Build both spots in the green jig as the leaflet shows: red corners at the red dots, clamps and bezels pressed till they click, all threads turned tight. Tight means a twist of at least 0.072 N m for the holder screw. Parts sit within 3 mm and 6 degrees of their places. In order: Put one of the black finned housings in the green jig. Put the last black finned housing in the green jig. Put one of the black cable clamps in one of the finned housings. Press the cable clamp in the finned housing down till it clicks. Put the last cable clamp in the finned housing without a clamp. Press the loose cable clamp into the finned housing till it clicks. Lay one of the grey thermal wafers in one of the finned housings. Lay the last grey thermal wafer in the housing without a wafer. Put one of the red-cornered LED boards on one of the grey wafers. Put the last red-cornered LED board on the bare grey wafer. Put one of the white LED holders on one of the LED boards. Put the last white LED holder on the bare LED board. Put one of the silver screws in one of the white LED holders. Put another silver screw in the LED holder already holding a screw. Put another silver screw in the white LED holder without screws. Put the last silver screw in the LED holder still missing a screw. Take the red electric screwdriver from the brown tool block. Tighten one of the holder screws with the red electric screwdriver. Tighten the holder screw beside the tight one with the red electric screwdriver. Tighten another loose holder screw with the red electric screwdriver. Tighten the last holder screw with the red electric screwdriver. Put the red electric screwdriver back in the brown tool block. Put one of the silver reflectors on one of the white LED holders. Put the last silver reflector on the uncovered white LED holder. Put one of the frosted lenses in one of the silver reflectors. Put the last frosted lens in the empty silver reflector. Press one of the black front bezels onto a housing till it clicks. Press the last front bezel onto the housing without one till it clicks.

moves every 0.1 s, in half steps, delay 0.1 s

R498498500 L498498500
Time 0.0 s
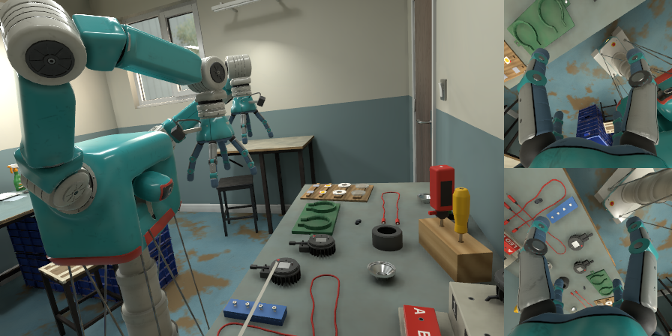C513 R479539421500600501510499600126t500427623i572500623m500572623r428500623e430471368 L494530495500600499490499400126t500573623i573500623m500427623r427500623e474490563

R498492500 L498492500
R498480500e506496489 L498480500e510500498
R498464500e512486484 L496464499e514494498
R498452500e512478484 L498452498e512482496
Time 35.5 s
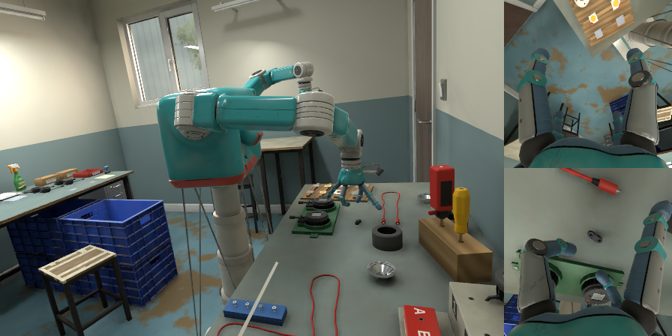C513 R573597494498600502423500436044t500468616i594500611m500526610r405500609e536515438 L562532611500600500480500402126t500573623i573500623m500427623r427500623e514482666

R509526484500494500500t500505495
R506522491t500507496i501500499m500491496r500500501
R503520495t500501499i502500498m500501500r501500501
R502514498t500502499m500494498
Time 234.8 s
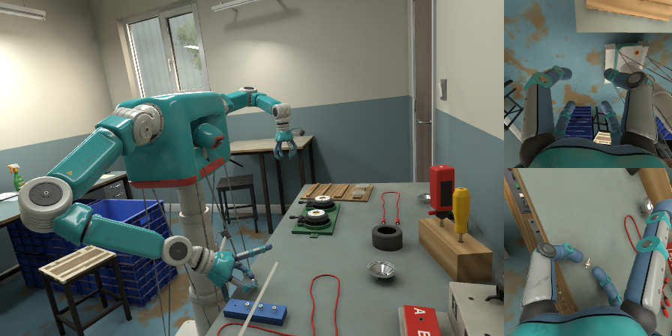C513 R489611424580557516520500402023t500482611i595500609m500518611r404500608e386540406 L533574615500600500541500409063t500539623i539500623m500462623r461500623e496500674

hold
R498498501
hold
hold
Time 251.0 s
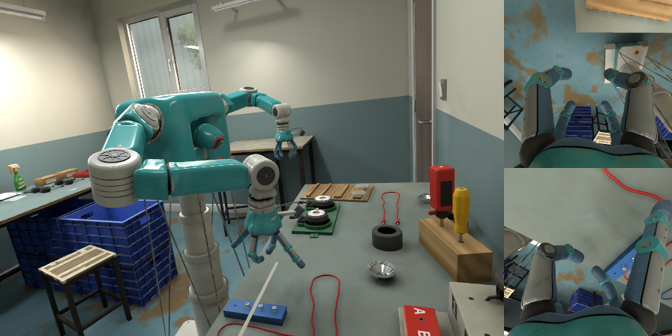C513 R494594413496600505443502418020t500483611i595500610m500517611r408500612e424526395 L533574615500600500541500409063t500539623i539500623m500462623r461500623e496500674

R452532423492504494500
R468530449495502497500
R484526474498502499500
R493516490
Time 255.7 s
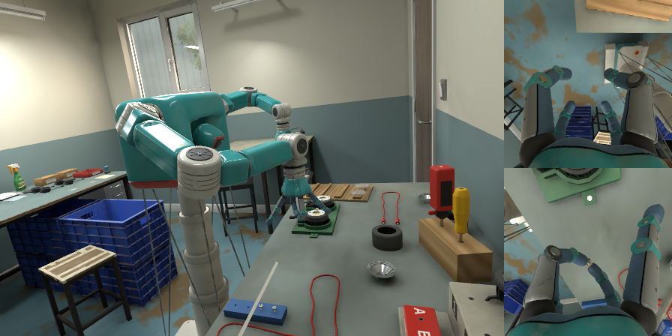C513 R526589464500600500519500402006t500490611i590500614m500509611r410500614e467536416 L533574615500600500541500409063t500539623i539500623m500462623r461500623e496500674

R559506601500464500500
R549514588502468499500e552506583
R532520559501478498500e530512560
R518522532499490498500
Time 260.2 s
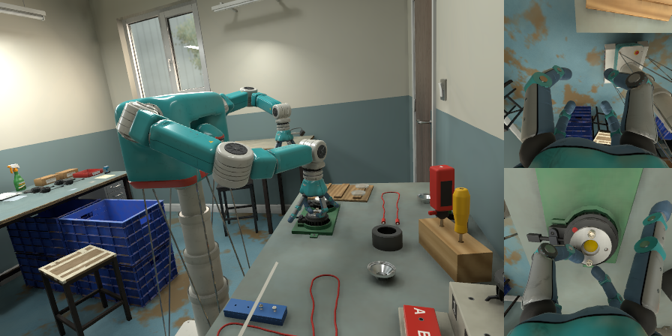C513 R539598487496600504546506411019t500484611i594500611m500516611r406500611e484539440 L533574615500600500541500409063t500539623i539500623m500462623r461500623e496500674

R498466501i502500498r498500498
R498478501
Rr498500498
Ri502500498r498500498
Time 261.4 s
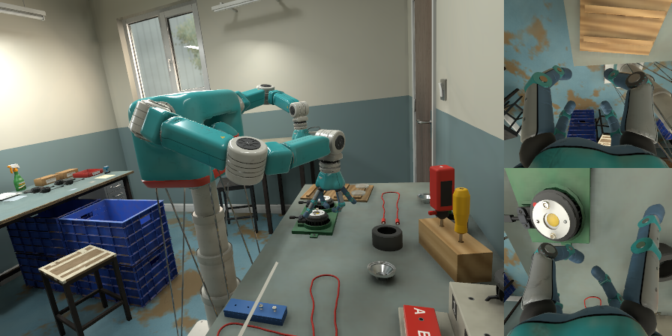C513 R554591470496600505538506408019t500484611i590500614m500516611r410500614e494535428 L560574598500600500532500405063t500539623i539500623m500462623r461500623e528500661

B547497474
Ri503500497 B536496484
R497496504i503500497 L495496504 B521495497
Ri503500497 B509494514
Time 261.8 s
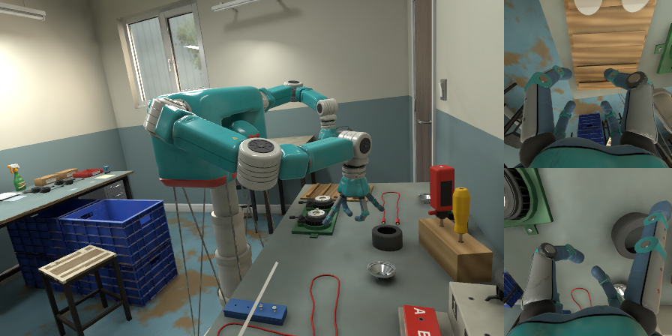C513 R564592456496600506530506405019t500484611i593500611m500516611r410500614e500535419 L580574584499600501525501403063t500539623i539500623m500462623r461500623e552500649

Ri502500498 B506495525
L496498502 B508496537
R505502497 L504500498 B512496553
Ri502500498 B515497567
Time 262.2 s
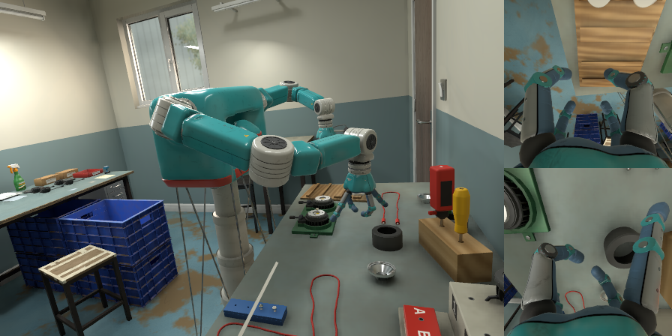C513 R571592463496600505538506408019t500484611i592500612m500516611r410500614e512535421 L577574592500600500533500406063t500539623i539500623m500462623r461500623e545500653

R499496503i502500498 B516498576
Ri502500498 L497498503 B515501573
B515504565
B513505552
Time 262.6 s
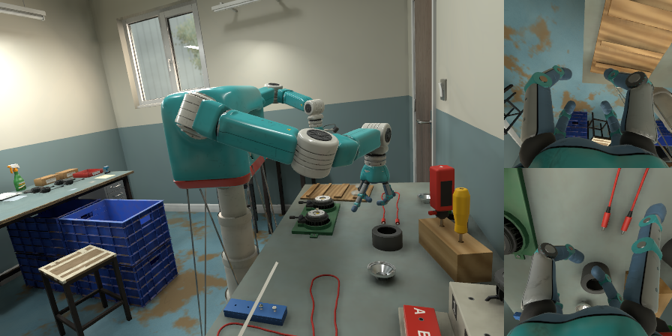C513 R586591480495600504554506416019t500484611i591500613m500516611r410500614e532535426 L568574607500600500549500413063t500539623i539500623m500462623r461500623e529500661

B509507532
L500496498 B505509512
R496496496 L500496496
hold
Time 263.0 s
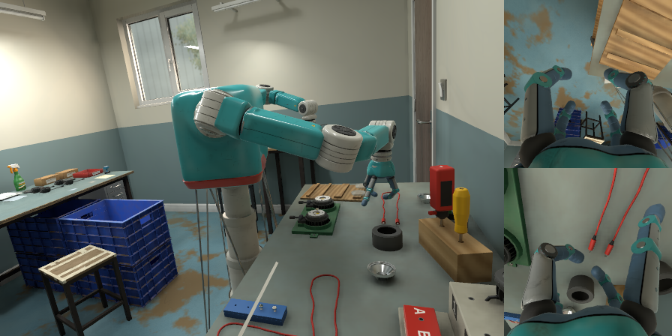C513 R593591488495600504561506421019t500484611i590500614m500516611r410500614e547535432 L564574613500600500557500418063t500539623i539500623m500462623r461500623e517500665

hold
hold
hold
hold
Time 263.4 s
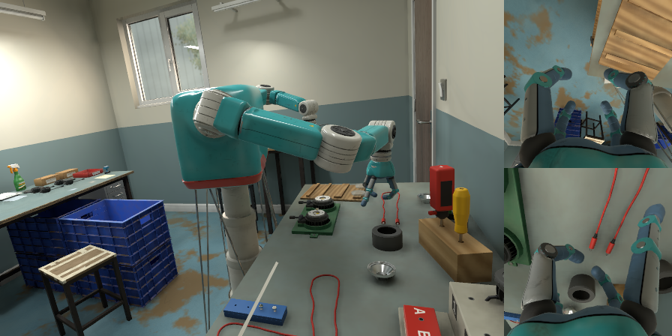C513 R592591488495600504561506421019t500484611i590500614m500516611r410500614e546535431 L564574613500600500556500417063t500539623i539500623m500462623r461500623e517500664

hold
hold
R491498493500504500500 B500500500
R478498480500508500500
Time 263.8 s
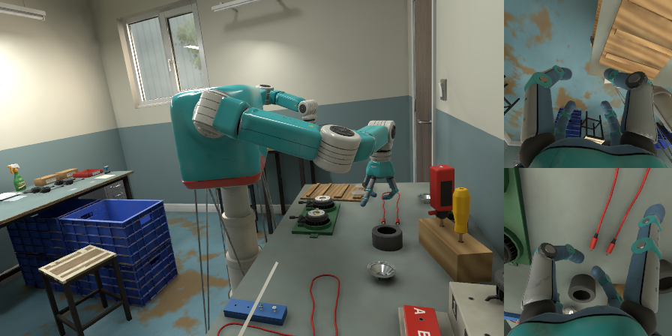C513 R592591488495600504560506421019t500484611i590500614m500516611r410500614e546535431 L564574613500600500556500417063t500539623i539500623m500462623r461500623e517500664

R455498463500516498500
R441500444500524498500
R425502426498532500500
R410500416498538500500
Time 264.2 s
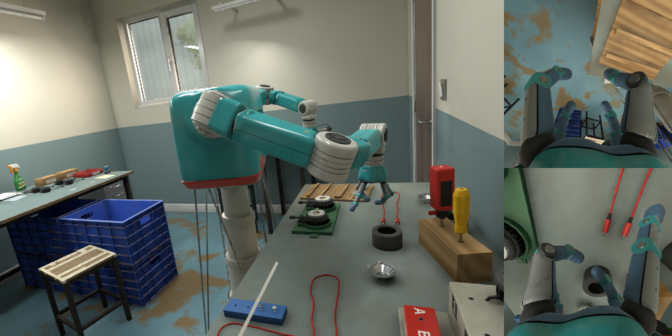C513 R582592478496600504548505413019t500484611i590500614m500516611r410500614e540538420 L564574613500600500556500417063t500539623i539500623m500462623r461500623e517500664

R403498413498540498500
R403498411498540498500e410506406
R405498412500540500500
R405498410498540500500
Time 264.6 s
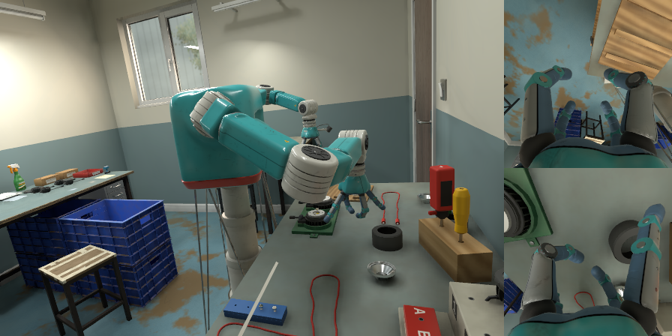C513 R559592456499600504516504401019t500484611i590500614m500516611r410500614e518539394 L564574613500600500556500417063t500539623i539500623m500462623r461500623e517500664

R403496411498538500500
R403496411498538500500
R405496412498540500500
R405498412498540500500
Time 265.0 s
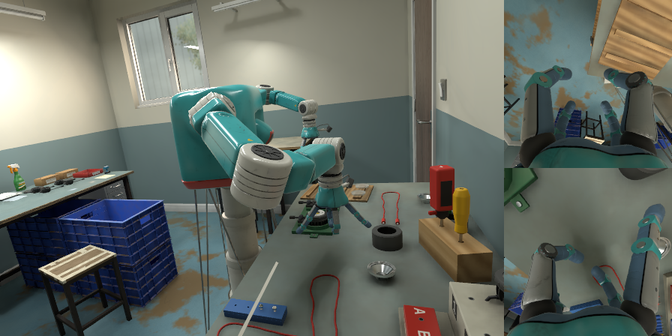C513 R539592437500600503487503401019t500484611i590500614m500516611r410500614e494529378 L564574613500600500556500417063t500539623i539500623m500462623r461500623e517500664

R403498413498540500500
R403500411498540500500
R405502410498540502500
R407502410498538502500
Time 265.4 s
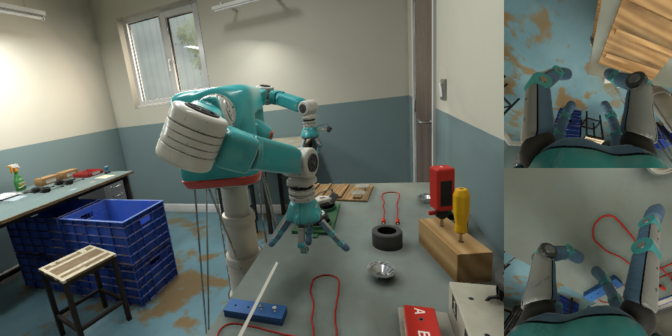C513 R520592420501600502461502408019t500484611i590500614m500516611r410500614e475511373 L564574613500600500556500417063t500539623i539500623m500462623r461500623e517500664

R407506412498538500500
R409512414498538500500
R416522421498536500500
R430530434498530500500
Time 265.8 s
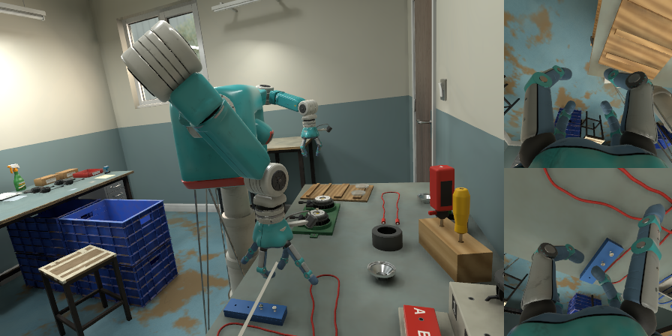C513 R501595401500600500436500423019t500484611i590500614m500516611r410500614e468482378 L564574613500600500556500417063t500539623i539500623m500462623r461500623e517500664

R455532457500518500500
R477528478500508500500
R491518493
hold
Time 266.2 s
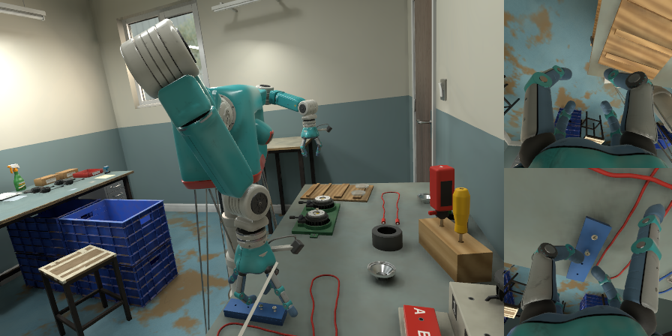C513 R492602393500600500427500431019t500484611i590500614m500516611r410500614e467482378 L564574613500600500556500417063t500539623i539500623m500462623r461500623e517500664

hold
hold
hold
hold
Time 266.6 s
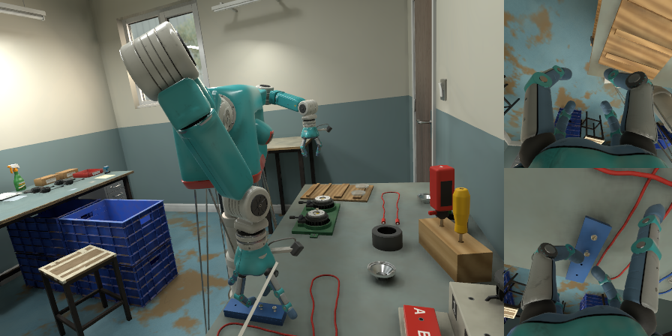C513 R492602393500600500427500431019t500484611i590500614m500516611r410500614e467482378 L564574613500600500556500417063t500539623i539500623m500462623r461500623e517500664

hold
hold
R502510502500502500500
R502524504500504498500
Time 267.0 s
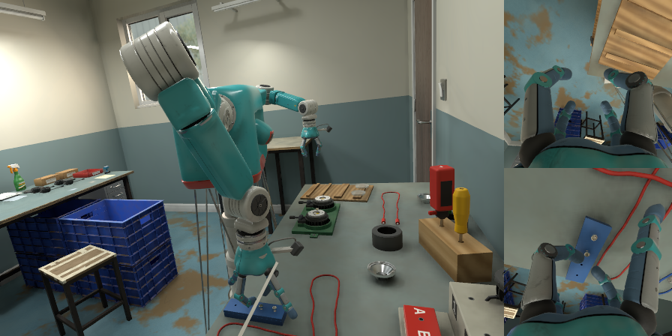C513 R492602393500600500427500431019t500484611i590500614m500516611r410500614e467482378 L564574613500600500556500417063t500539623i539500623m500462623r461500623e517500664

R500528504
R498524502
R500514500
hold
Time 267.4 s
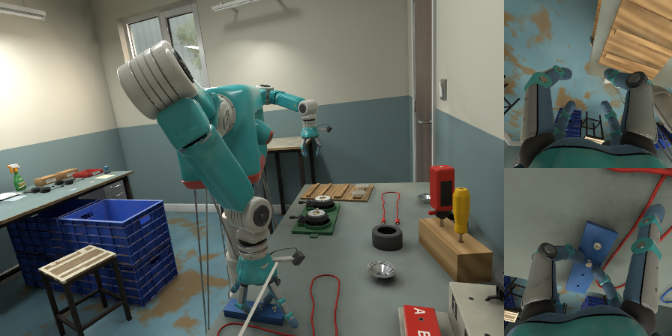C513 R493608394500600500426500432019t500484611i590500614m500516611r410500614e466489376 L564574613500600500556500417063t500539623i539500623m500462623r461500623e517500664

hold
Rt500504500i506500495m500496500r494500495
hold
Rt500504500m500496500r494500495
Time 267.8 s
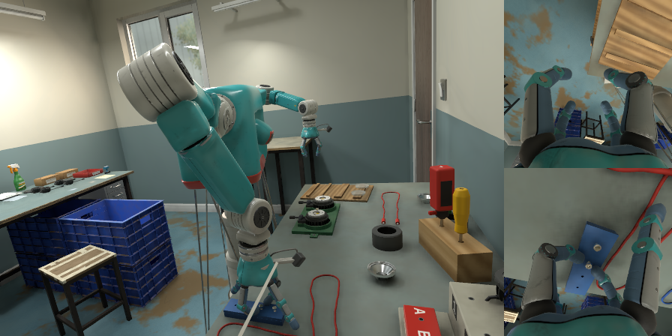C513 R493609394500600500426500432016t500485611i592500612m500515611r409500613e466490376 L564574613500600500556500417063t500539623i539500623m500462623r461500623e517500664

Rt500504500m500495500
Rt500504500m500495500
Rt500504500m500495500
Rm500500501
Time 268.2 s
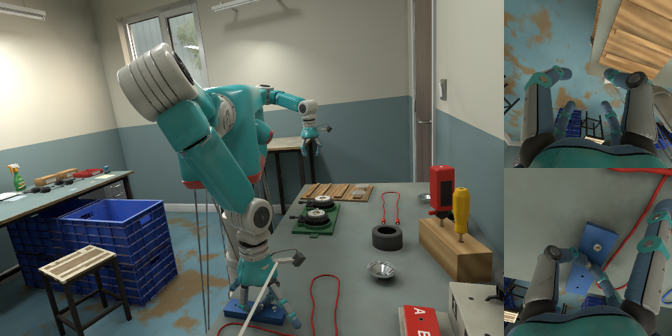C513 R493609394500600500426500432007t500490611i596500609m500510611r404500609e466490376 L564574613500600500556500417063t500539623i539500623m500462623r461500623e517500664

Rt500500499m500499498r501500500
Ri499500501r502500501
Ri498500501m500498498r502500501
Ri498500502r502500502
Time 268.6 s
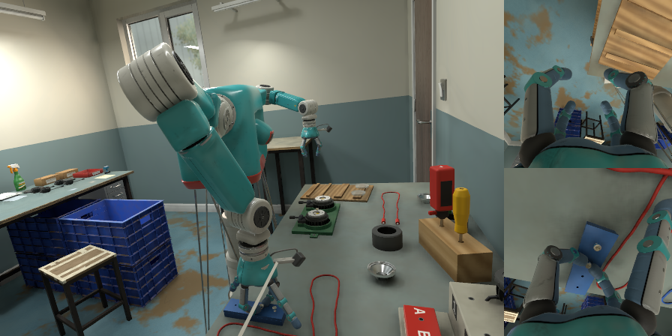C513 R493608394500600500426500432007t500490611i596500609m500510611r406500610e466489376 L564574613500600500556500417063t500539623i539500623m500462623r461500623e517500664

Rr501500501
Ri498500502m500499500
R500496500i499500501r502500502
R502482502
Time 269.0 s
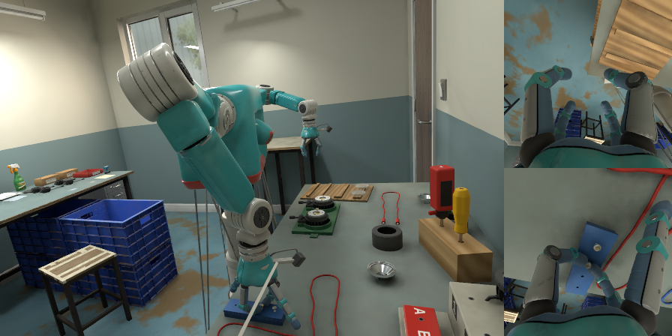C513 R493608393500600500426500432007t500490611i593500611m500510611r407500611e466489376 L564574613500600500556500417063t500539623i539500623m500462623r461500623e517500664

R509466505500498500500
R530456519500492500500
R555454536500486500500
R577458553500480500500r499500499
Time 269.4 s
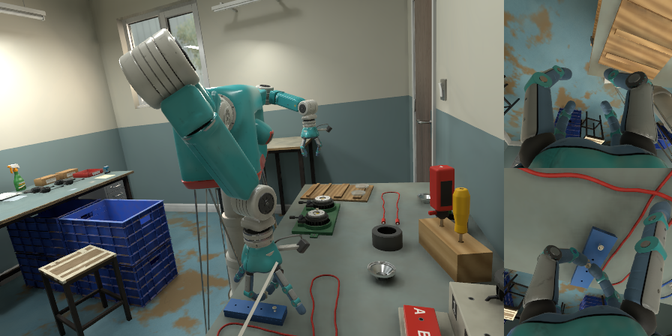C513 R499600398501600500430500428007t500490611i593500611m500510611r408500612e467484377 L564574613500600500556500417063t500539623i539500623m500462623r461500623e517500664

R591464568500476502500
R596470577500472502500
R594472582500472500500r501500500e538616481
R593476586500472498500
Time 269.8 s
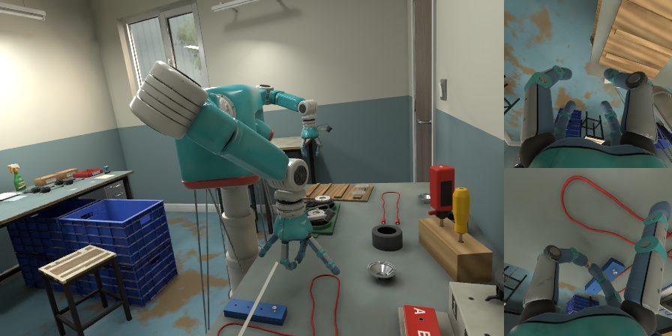C513 R519593414500600500446500416007t500490611i593500611m500510611r408500612e471503373 L564574613500600500556500417063t500539623i539500623m500462623r461500623e517500664

R587478591500470500500
R582480595500470500500
R576482600500468500500
R571484605500468500500
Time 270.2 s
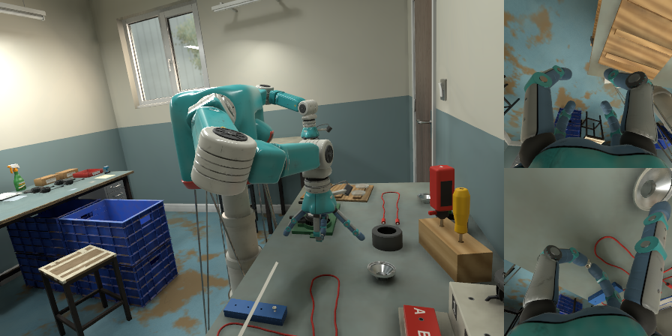C513 R538589435500600501467501406007t500490611i593500611m500510611r409500612e492528378 L564574613500600500556500417063t500539623i539500623m500462623r461500623e517500664

R565486609500468500500m500498499
R558488614500468498500
R550490617500470498500
R542490620500470500500
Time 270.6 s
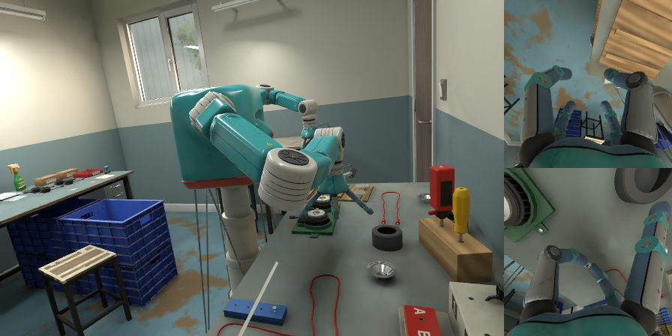C513 R550587459500600500490500400007t500490611i593500611m500510611r409500612e518540394 L564574613500600500556500417063t500539623i539500623m500462623r461500623e517500664

R536492623500468500500m500499499e600504597
R529494626502468500500e592488600
R523496626502470498500e577492606
R513500627502470498500
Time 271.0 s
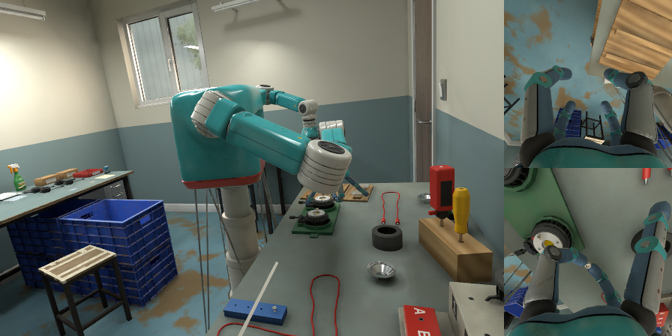C513 R557586486500600500514500401007t500490611i593500611m500510611r409500612e538540416 L564574613500600500556500417063t500539623i539500623m500462623r461500623e517500664

R507502628500470500500
R501506627500470500500
R497512625502472500500
R493518612502476500500
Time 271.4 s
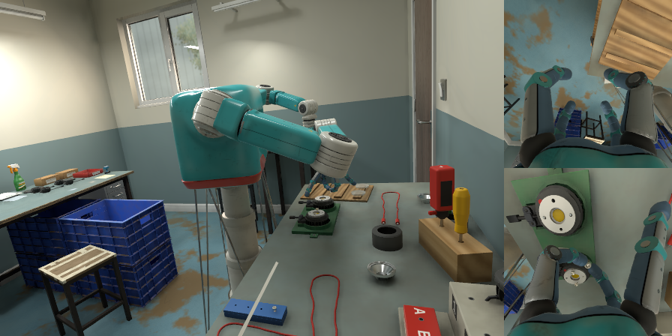C513 R558588511500600500533500406007t500490611i593500611m500510611r409500612e545540436 L564574613500600500556500417063t500539623i539500623m500462623r461500623e517500664

R489522596502478500500
R489524564500486498500
R494522533500494498500e492514533
R497514512502498500500
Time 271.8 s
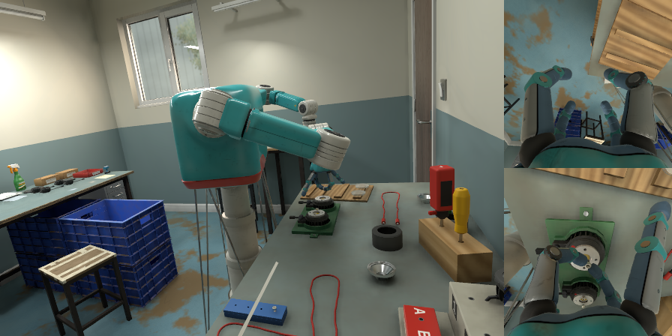C513 R556593528500600499545499411007t500490611i593500611m500510611r409500612e547540455 L564574613500600500556500417063t500539623i539500623m500462623r461500623e517500664

hold
hold
hold
hold
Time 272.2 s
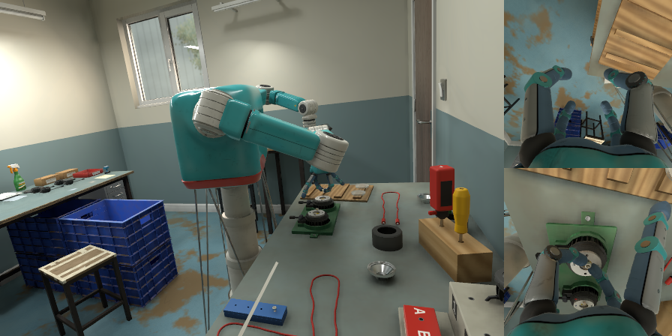C513 R556594529500600501546500411007t500490611i593500611m500510611r409500612e546542457 L564574613500600500556500417063t500539623i539500623m500462623r461500623e517500664

hold
hold
R498504500504500500500
R496508500510500499500
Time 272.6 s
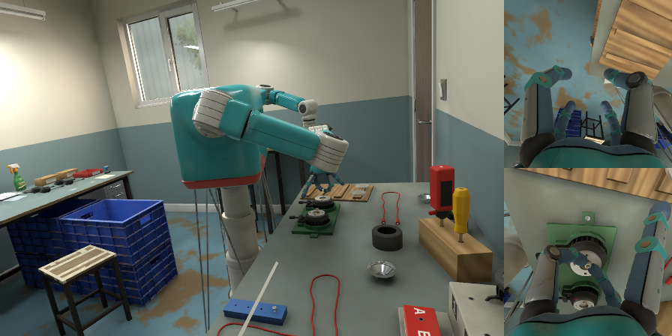C513 R556595529500600502546501411007t500490611i593500611m500510611r409500612e546542456 L564574613500600500556500417063t500539623i539500623m500462623r461500623e517500664

R496510498
R498510498504500500500
R498510500
R498508500
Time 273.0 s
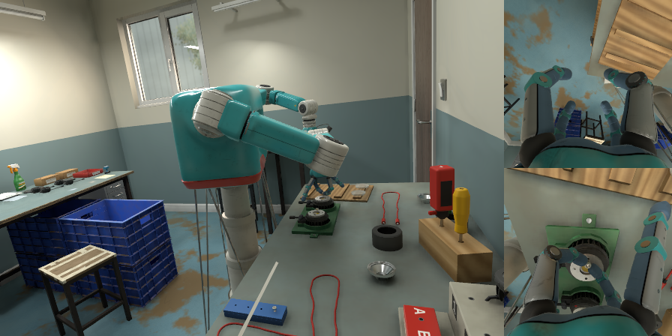C513 R555597529501600506546505411007t500490611i593500611m500510611r409500612e545544454 L564574613500600500556500417063t500539623i539500623m500462623r461500623e517500664

R498504500
Rm500499500
hold
hold
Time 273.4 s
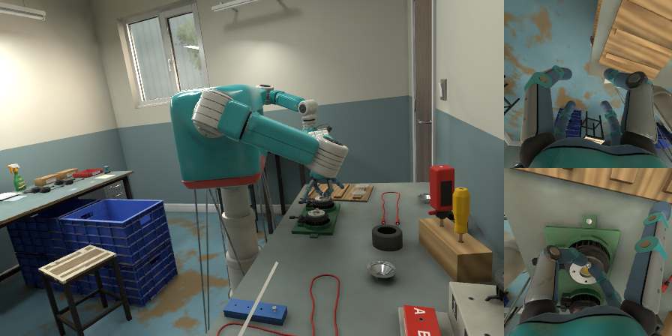C513 R555598529501600506546505411007t500490611i593500611m500510611r409500612e545544454 L564574613500600500556500417063t500539623i539500623m500462623r461500623e517500664

hold
R498500500
R498504500
R500502500500500498500
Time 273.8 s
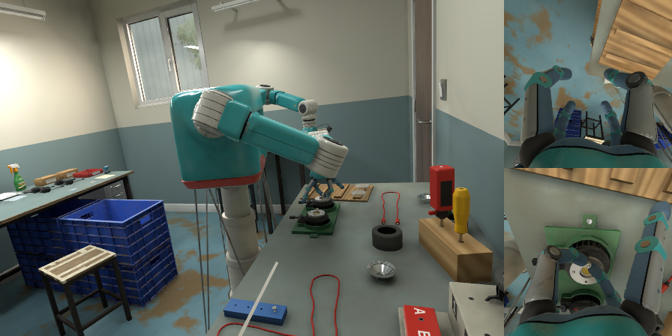C513 R555599529501600506546505411007t500490611i593500611m500510611r409500612e545544454 L564574613500600500556500417063t500539623i539500623m500462623r461500623e517500664

hold
hold
R498500500
hold
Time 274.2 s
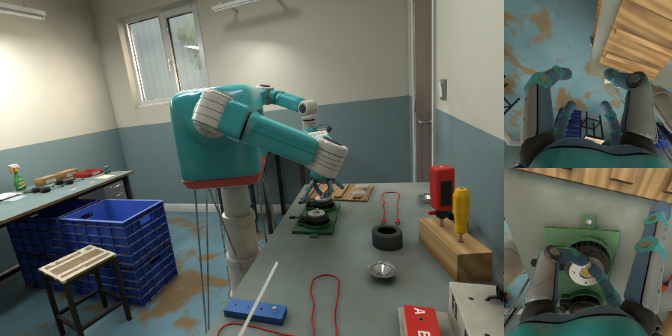C513 R555599529501600506546504411006t500490611i593500611m500509610r409500612e544545454 L564574613500600500556500417063t500539623i539500623m500462623r461500623e517500664

Rt500499500m500501500
Rt500497500m500503500
Rt500496500m500504500
Rt500495500m500505500
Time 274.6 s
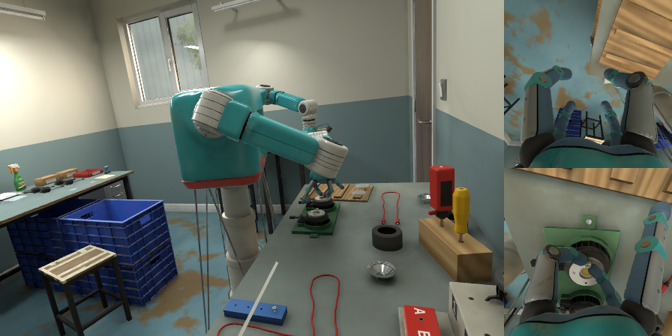C513 R555599529501600506546504411010t500487610i593500611m500511610r409500612e544545454 L564574613500600500556500417063t500539623i539500623m500462623r461500623e517500664

Rt500495500i501500499m500507501r498500498
Rt500497501i502500498m500507502r497500498
Ri502500498m500506503r496500497
Ri503500497m500506503
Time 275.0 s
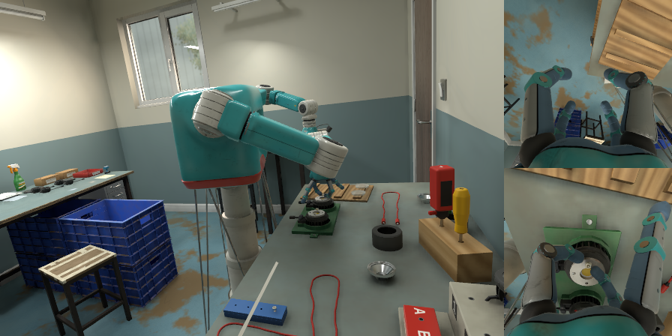C513 R555599529501600506546504411019t500483611i593500612m500515610r406500610e544545454 L564574613500600500556500417063t500539623i539500623m500462623r461500623e517500664

Rr498500499
Rm500505503
hold
R500496498
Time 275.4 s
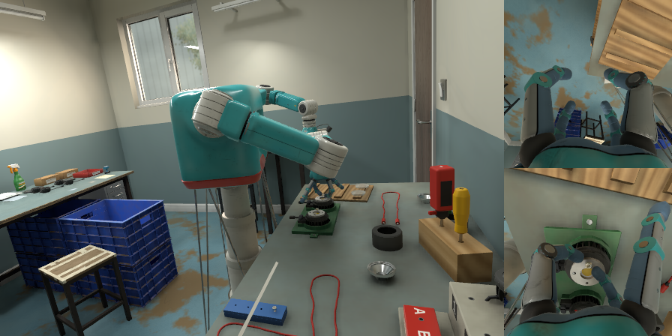C513 R555599529501600506546504411020t500483611i593500612m500517610r404500608e544545454 L564574613500600500556500417063t500539623i539500623m500462623r461500623e517500664

R500484498m500504503
R499468492500504500500
R497460470500516500500m500499500
R493460442500530500500m500497499
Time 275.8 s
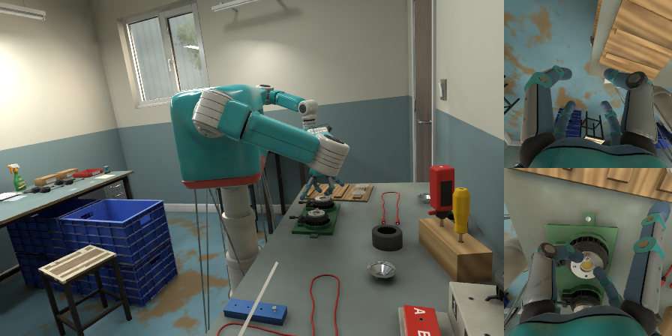C513 R555594526502600505541504409024t500483611i593500612m500520613r404500609e545543451 L564574613500600500556500417063t500539623i539500623m500462623r461500623e517500664

R490466413500544500500e488510417
R485472391500554500500e476516400
R482480379498558500500e471504389
R478484380498558500500m500499499e471484387
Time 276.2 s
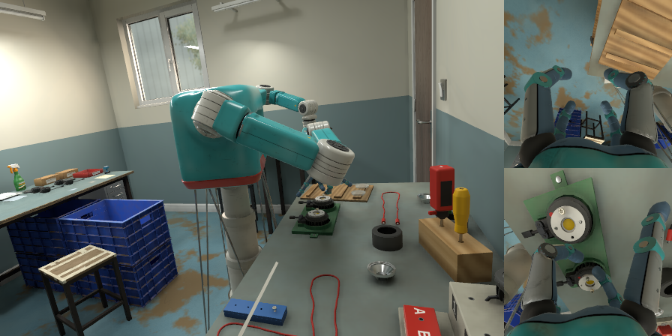C513 R553588508503600505510505401021t500483611i593500612m500518612r404500609e543544437 L564574613500600500556500417063t500539623i539500623m500462623r461500623e517500664

R474488380498554502500e459484388
R470492381498552502500
R466496381498550502500
R464498381498546500500
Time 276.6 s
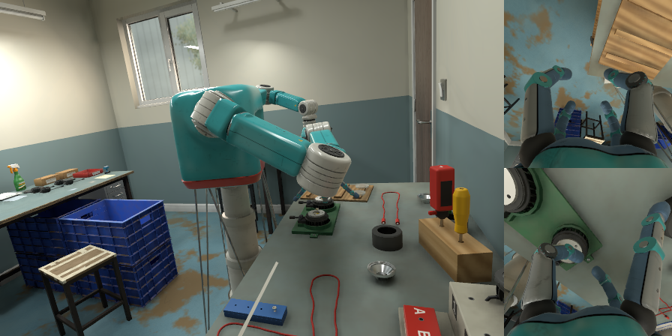C513 R547587478503600503466504406021t500483611i593500612m500517611r404500609e529542406 L564574613500600500556500417063t500539623i539500623m500462623r461500623e517500664

R460498384498542500500
R457500386500538502500
R452502385500536502500
R451504387498534502500e382450423
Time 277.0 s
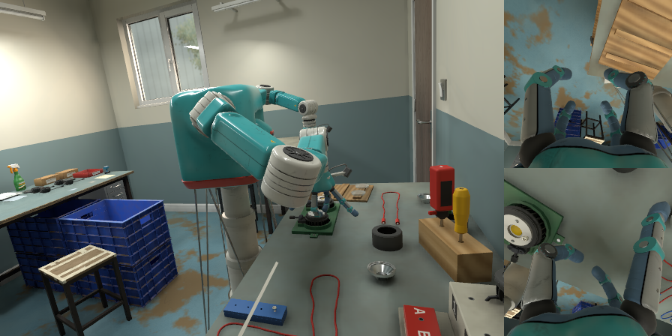C513 R538587453503600502439503421021t500483611i593500612m500517611r404500609e507534385 L564574613500600500556500417063t500539623i539500623m500462623r461500623e517500664

R447504389498530502500e378436436
R443506392498526502500
R441508392498522502500
R437512393500520502500
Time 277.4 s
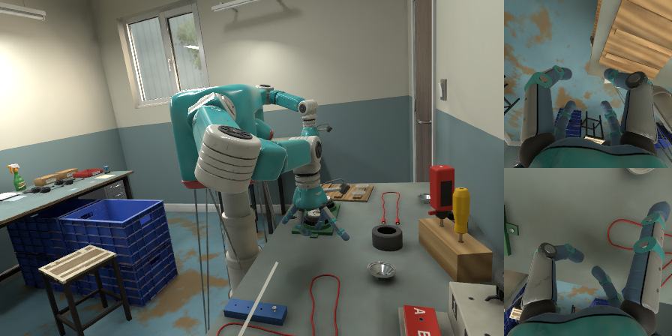C513 R528589432502600500425501433021t500483611i593500612m500517611r404500609e488522376 L564574613500600500556500417063t500539623i539500623m500462623r461500623e517500664

R436514397500516500500
R432516397500514500500
R430520399500512502500
R431524405500508502500
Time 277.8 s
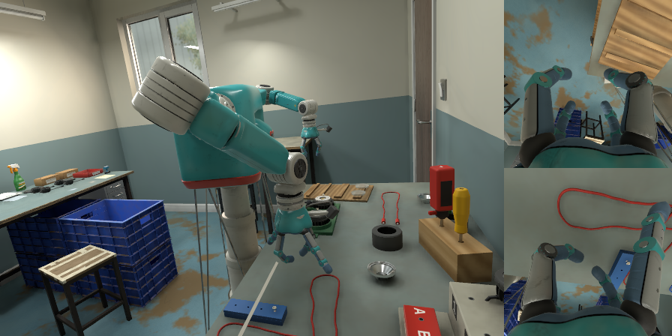C513 R512593406501600500417501444021t500483611i593500612m500517611r404500609e469490376 L564574613500600500556500417063t500539623i539500623m500462623r461500623e517500664

R436528417500504502500
R446532432
R465532456500502500500
R481526478
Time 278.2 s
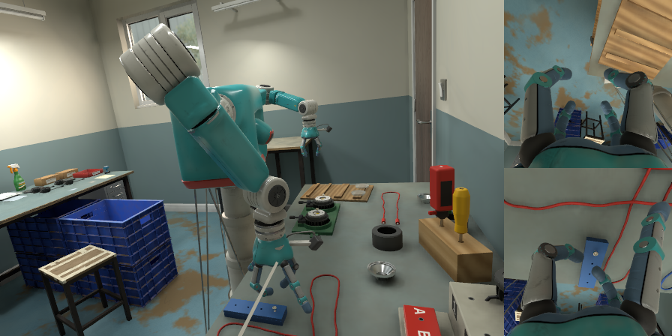C513 R501600392500600500416500445021t500483611i593500612m500517611r404500609e467483378 L564574613500600500556500417063t500539623i539500623m500462623r461500623e517500665

R493514493
R498504498
hold
hold
hold
